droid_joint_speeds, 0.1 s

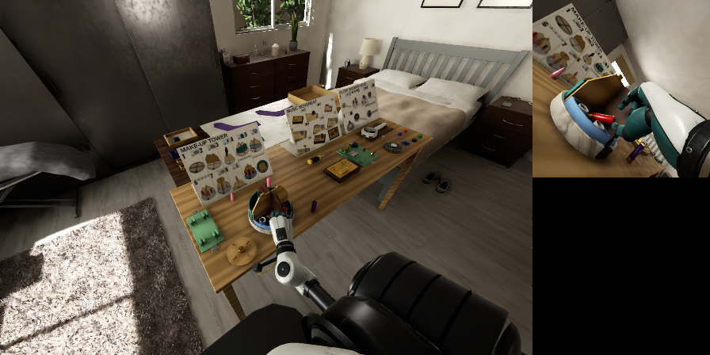R joints -22 15 91 -109 -35 115, 391 -360 95, 65 -49 -58, 61 -13 78, 17, tips 14 24 124, 15 69 125, 6 44 74, -10 40 66, -22 39 59. Torso joints 433. Base. Head -34 43. Camera 36 -90 743, 61 -39 -68, -56 -83 -3

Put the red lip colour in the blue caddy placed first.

[0.02, 0.08, -0.10, -0.29, -0.02, 0.11, 0.82, 0.000, 0.000, 0.000, 0.000, 0.000, 0.000, 0.000, 0.000, 0.000, 0.000, 0.000, 0.000, 0.000, 0.000, 0.000, 0.000, 0.000, 0.000, 0.00, 0.00, 0.00]
